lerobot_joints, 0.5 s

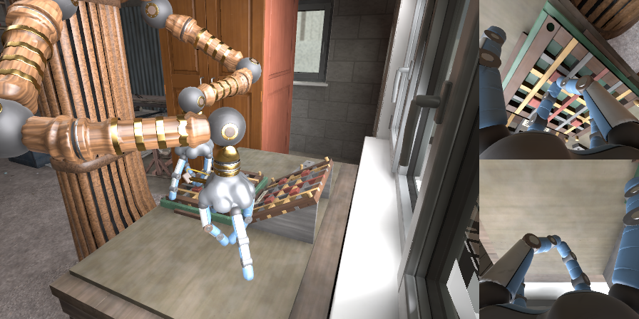R joints 67 54 -95 99 53 -91 -7, 627 -364 89, 0 0 -100, 77 64 0, 0, tips 0 -9 178, 131 0 169, 0 8 178, -131 0 169. L joints 15 61 -108 111 57 -86 90, 408 -107 87, -1 1 -100, -98 22 1, 0, tips 0 7 178, 118 0 176, 0 -6 178, -116 0 177. Torso joints 458. Base. Camera 845 -893 531, -31 87 -38, 94 33 -1
{"right_j1.pos": 67.1, "right_j2.pos": 54.0, "right_j3.pos": -94.8, "right_j4.pos": 98.7, "right_j5.pos": 53.4, "right_j6.pos": -91.4, "right_j7.pos": -6.8, "right_grip.pos": 0, "right_thumb_x.pos": 0.0, "right_thumb_y.pos": -8.9, "right_thumb_z.pos": 178.0, "right_index_x.pos": 131.4, "right_index_y.pos": 0.0, "right_index_z.pos": 168.6, "right_middle_x.pos": -0.2, "right_middle_y.pos": 7.6, "right_middle_z.pos": 178.1, "right_ring_x.pos": -131.4, "right_ring_y.pos": 0.2, "right_ring_z.pos": 168.5, "left_j1.pos": 14.8, "left_j2.pos": 60.6, "left_j3.pos": -107.9, "left_j4.pos": 111.1, "left_j5.pos": 56.7, "left_j6.pos": -85.9, "left_j7.pos": 89.6, "left_grip.pos": 0, "left_thumb_x.pos": 0.0, "left_thumb_y.pos": 6.9, "left_thumb_z.pos": 177.8, "left_index_x.pos": 118.0, "left_index_y.pos": -0.2, "left_index_z.pos": 176.0, "left_middle_x.pos": 0.1, "left_middle_y.pos": -5.8, "left_middle_z.pos": 177.8, "left_ring_x.pos": -116.4, "left_ring_y.pos": 0.2, "left_ring_z.pos": 176.9, "t1.pos": 458.1, "forward.pos": 0.0, "left.pos": 0.0, "turn_left.pos": 0.0}

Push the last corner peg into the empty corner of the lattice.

{"right_j1.pos": 67.0, "right_j2.pos": 53.9, "right_j3.pos": -94.8, "right_j4.pos": 98.6, "right_j5.pos": 53.3, "right_j6.pos": -91.4, "right_j7.pos": -6.8, "right_grip.pos": 0, "right_thumb_x.pos": 0.0, "right_thumb_y.pos": -6.0, "right_thumb_z.pos": 177.1, "right_index_x.pos": 131.3, "right_index_y.pos": 0.0, "right_index_z.pos": 168.7, "right_middle_x.pos": -0.2, "right_middle_y.pos": 4.3, "right_middle_z.pos": 176.4, "right_ring_x.pos": -131.3, "right_ring_y.pos": 0.2, "right_ring_z.pos": 168.6, "left_j1.pos": 22.0, "left_j2.pos": 62.0, "left_j3.pos": -108.7, "left_j4.pos": 114.0, "left_j5.pos": 57.5, "left_j6.pos": -86.4, "left_j7.pos": 88.9, "left_grip.pos": 9, "left_thumb_x.pos": 0.0, "left_thumb_y.pos": 19.5, "left_thumb_z.pos": 178.8, "left_index_x.pos": 145.5, "left_index_y.pos": 0.2, "left_index_z.pos": 158.1, "left_middle_x.pos": 0.1, "left_middle_y.pos": -18.9, "left_middle_z.pos": 178.7, "left_ring_x.pos": -143.0, "left_ring_y.pos": 0.2, "left_ring_z.pos": 159.6, "t1.pos": 458.3, "forward.pos": 0.0, "left.pos": -0.1, "turn_left.pos": 0.0}
